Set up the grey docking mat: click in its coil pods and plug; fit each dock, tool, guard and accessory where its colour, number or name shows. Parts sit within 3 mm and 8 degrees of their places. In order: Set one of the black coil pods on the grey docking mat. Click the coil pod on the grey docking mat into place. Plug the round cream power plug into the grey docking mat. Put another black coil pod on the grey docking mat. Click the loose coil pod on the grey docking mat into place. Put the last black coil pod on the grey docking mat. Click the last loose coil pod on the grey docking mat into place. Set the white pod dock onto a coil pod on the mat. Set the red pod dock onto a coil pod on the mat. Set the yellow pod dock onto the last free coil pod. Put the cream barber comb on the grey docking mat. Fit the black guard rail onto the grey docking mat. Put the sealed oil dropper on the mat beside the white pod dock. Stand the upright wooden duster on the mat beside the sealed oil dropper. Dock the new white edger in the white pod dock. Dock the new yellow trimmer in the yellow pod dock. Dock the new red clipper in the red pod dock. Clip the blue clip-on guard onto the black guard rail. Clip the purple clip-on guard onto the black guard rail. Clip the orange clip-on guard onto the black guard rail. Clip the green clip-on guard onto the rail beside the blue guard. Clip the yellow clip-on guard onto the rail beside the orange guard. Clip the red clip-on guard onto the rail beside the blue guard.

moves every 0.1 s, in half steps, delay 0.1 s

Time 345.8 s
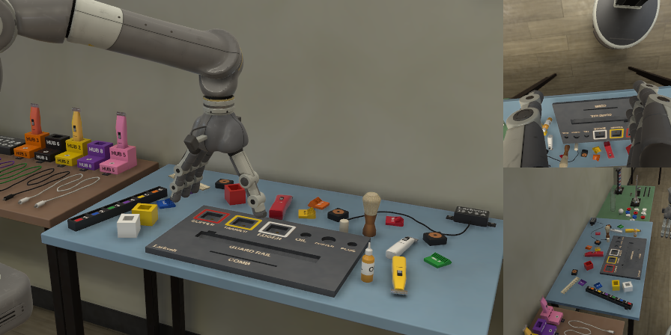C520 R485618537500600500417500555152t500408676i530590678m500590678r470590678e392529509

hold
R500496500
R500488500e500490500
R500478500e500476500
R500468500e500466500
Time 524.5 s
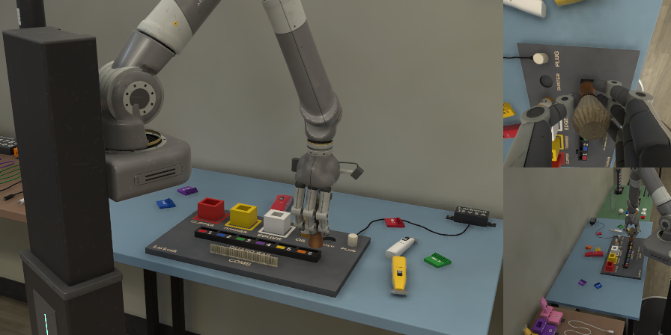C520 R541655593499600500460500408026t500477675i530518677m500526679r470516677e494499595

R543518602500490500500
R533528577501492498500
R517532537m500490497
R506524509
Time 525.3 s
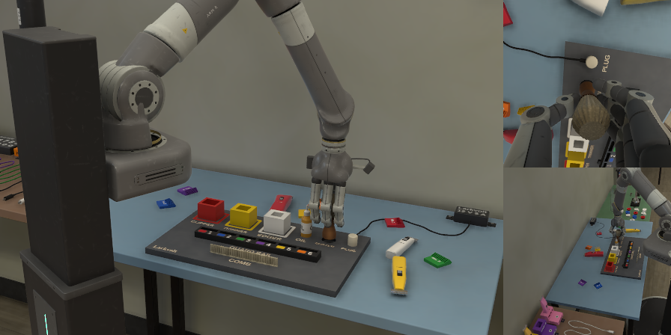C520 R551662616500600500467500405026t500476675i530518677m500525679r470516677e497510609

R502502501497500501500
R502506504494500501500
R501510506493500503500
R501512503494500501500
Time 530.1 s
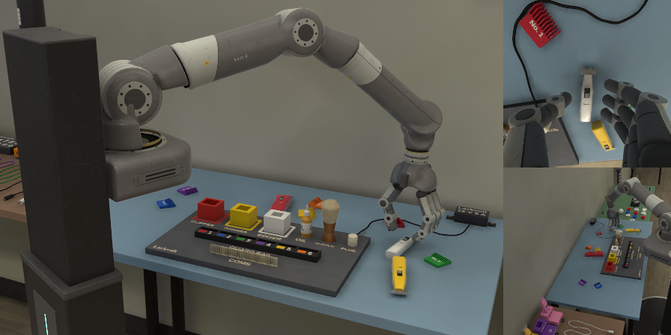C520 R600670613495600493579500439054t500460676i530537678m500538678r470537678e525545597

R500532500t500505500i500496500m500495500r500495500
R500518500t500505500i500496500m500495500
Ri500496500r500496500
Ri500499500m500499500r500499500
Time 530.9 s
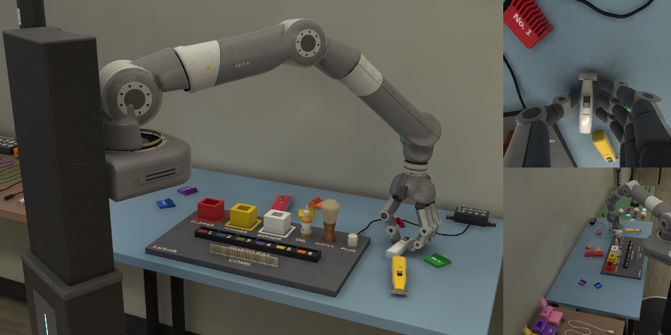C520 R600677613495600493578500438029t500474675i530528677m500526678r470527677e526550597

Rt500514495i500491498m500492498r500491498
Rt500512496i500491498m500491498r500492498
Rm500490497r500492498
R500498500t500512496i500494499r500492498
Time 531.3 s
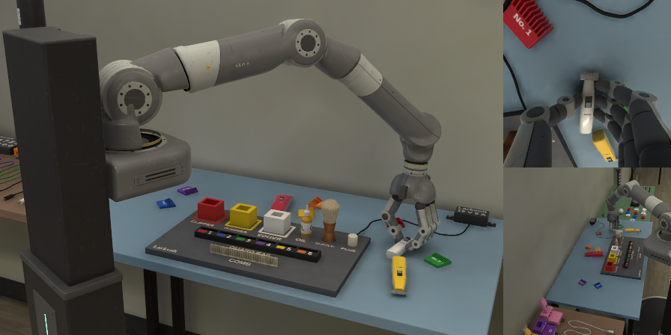C520 R600677613495600493578500438019t500480673i530522676m500523677r470523677e526550597

R500490500m500490497r500491498
R500476500t500513496
R500458500m500489497
R498446499
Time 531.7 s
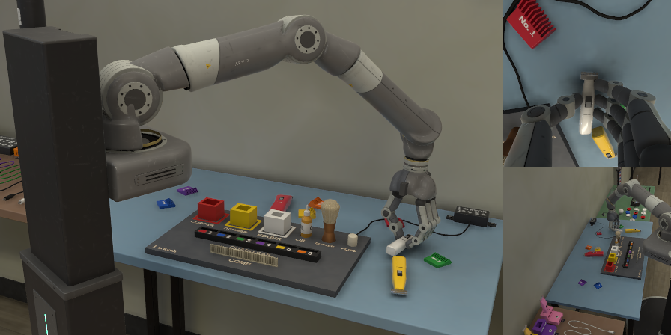C520 R600673613495600493578500438019t500480674i530520676m500522677r470522677e526548597

R500452500t500514495i500496499m500488497r500490497
R499468502
R500486500
hold
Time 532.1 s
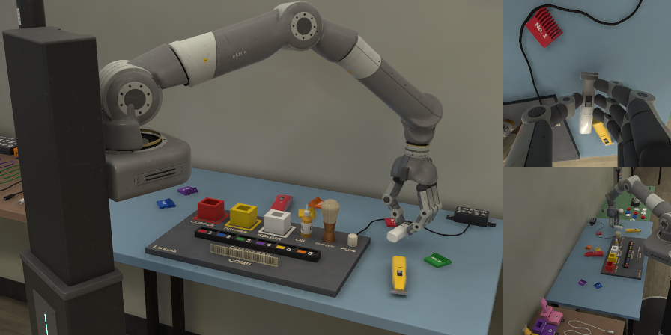C520 R600665613495600493578500438019t500480674i530520676m500522678r470522678e524541597

hold
hold
B496500500
B485500500
B470500498
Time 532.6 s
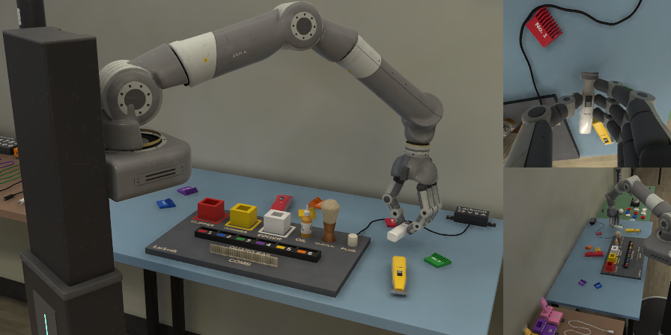C520 R600665613495600493579500438019t500480674i530520676m500522678r470522678e523541597

B456501494
B448501493
B446501495
B450501496
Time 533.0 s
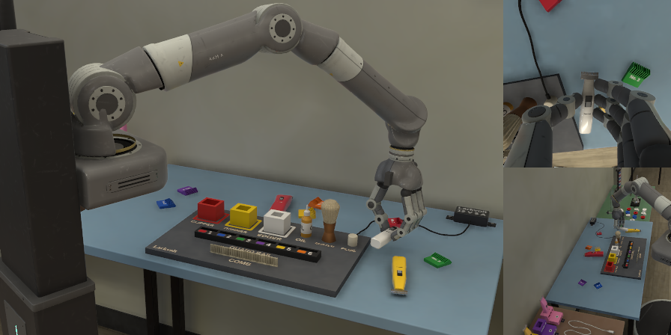C520 R586665602495600493579500438019t500480674i530520676m500522678r470522678e509542585

B458501497
B471501498
Rt500515494i500496500m500487496r500490497 B486501498
R502502504
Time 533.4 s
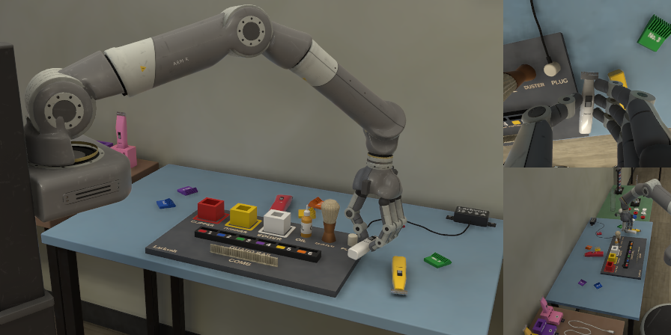C520 R572664589495600493578500438019t500480674i530520676m500522678r470522678e496541573

hold
hold
hold
hold
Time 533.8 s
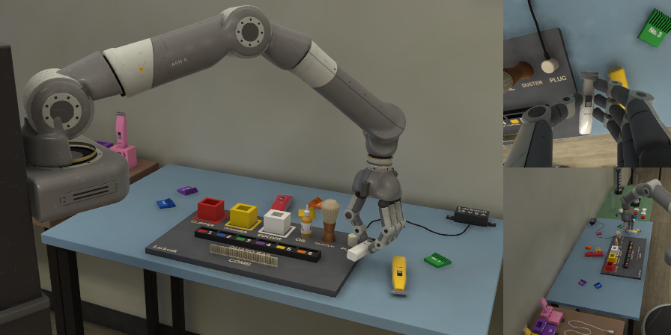C520 R572665588495600493578500438018t500480674i530520677m500522678r470522678e495541572

hold
hold
hold
hold
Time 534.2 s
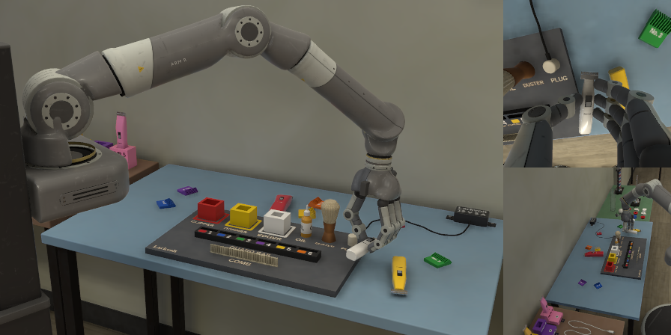C520 R571665588495600493578500438018t500480674i530520677m500522678r470522678e495541572

R500486500 B500500500
R497468501501500498500
R488442509504498490500
R474426515507496481500
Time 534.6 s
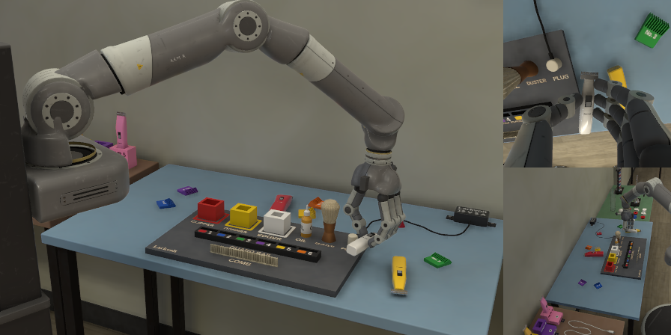C520 R571660589496600494578499438018t500480674i530520677m500522678r470522678e494538572

R465436523511496474500
R458460526513496468500
R455474527514494466500
R454478528515494464500
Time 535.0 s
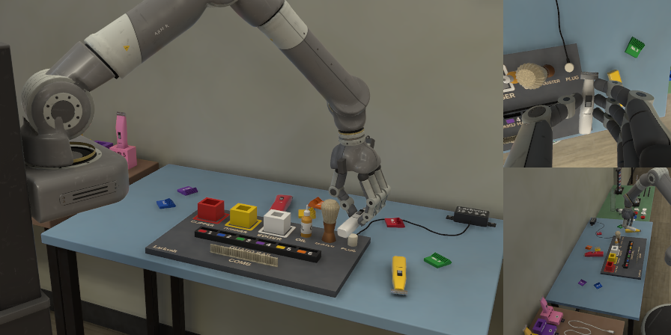C520 R564648594519598503579487440018t500480674i530520677m500522678r470522678e482516571

R452482529516494463500
R452486529516494463500
R452486532518494467500
R451486533522492469500
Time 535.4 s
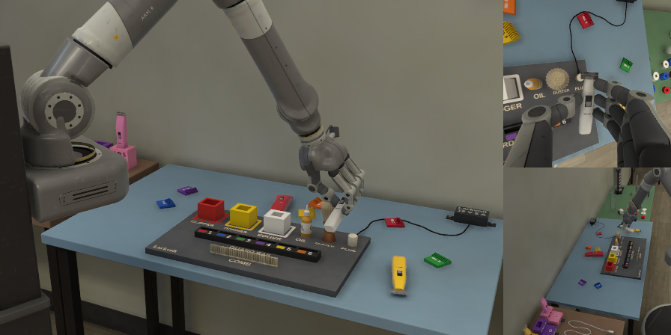C520 R553644601545588517576473441018t500480674i530520677m500522678r470522678e471503569

R451486531524490468500
R447484533529488471500e518498452
R444484538536484475500e533512447
R442484542544480482500i500497499m500486495e548526438
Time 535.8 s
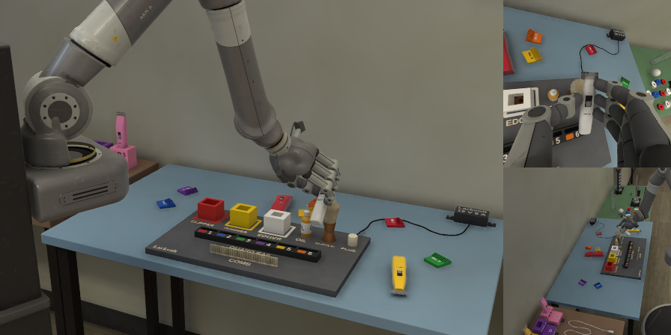C520 R542640609561570537574468440018t500480674i530520677m500522678r470522678e471499562

R442484542550476488500e560542426
R443484540552474492500
R446486537553474495500
R451488538554474496500
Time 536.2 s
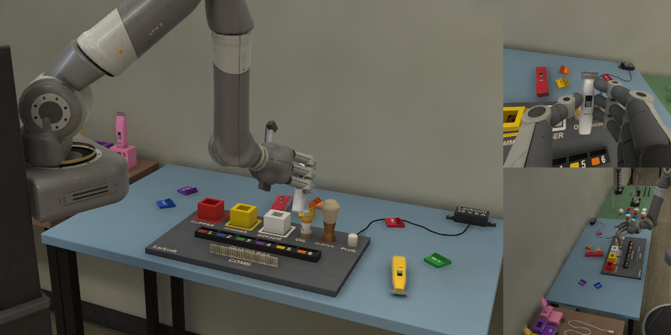C520 R528636618557546568581482444018t500480674i530520677m500522678r470522678e482507548

R452494536554474496500
R460518531545478495500e567624464
R468546525535482496500e559634485
R479554515523488498500e541612490
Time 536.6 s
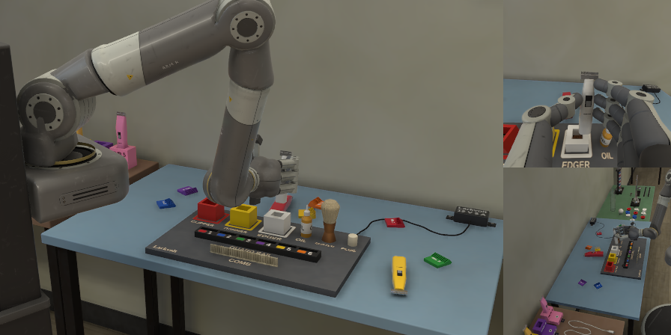C520 R518637626545516588589498455018t500480674i530520677m500522678r470522678e497529535

R492544502
R498524499
hold
R500502500
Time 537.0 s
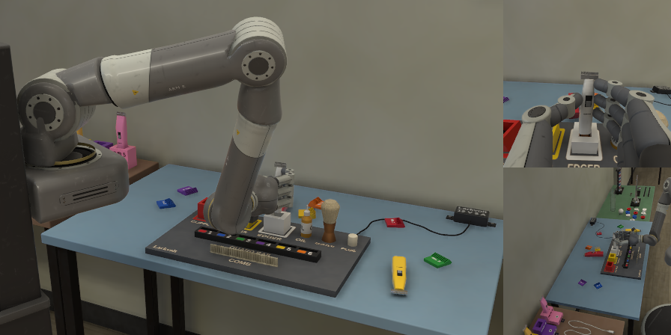C520 R516644628542509590591501458018t500480674i530520677m500522678r470522678e503545534

hold
hold
hold
R499502502501502498500
R499502502502506497500
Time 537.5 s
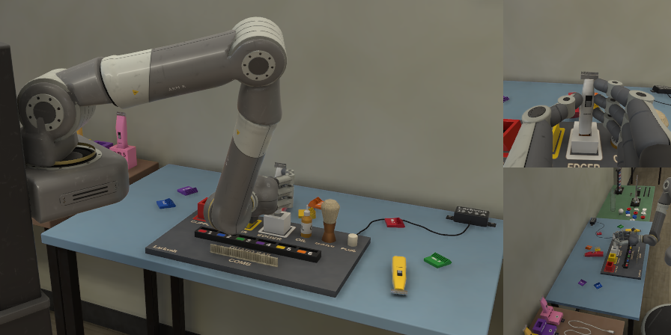C520 R516644628542510590591500458018t500480674i530520677m500522678r470522678e503545534

R500502500502506497500
R498502499502506497500
R498502499502506497500
R497502501502506497500
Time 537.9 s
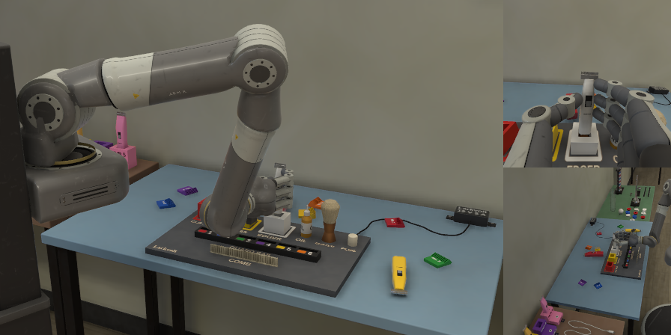C520 R516645628546507589589499454018t500480674i530520677m500522678r470522678e504549533

R497502501502506497500
R497502501502508497500
R497502501503506495500
R498506499502504497500
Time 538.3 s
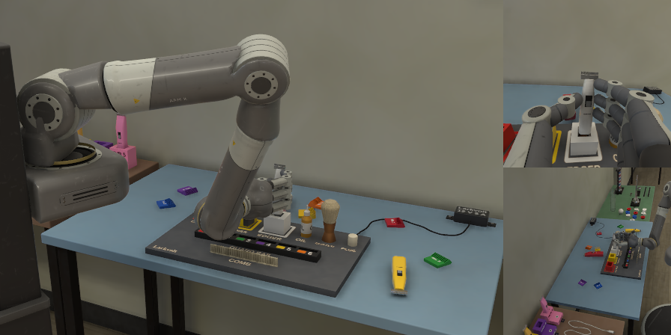C520 R516645628550504586586497450018t500480674i530520677m500522678r470522678e505554532

R498510499
R500516500
R500526500
R500534500
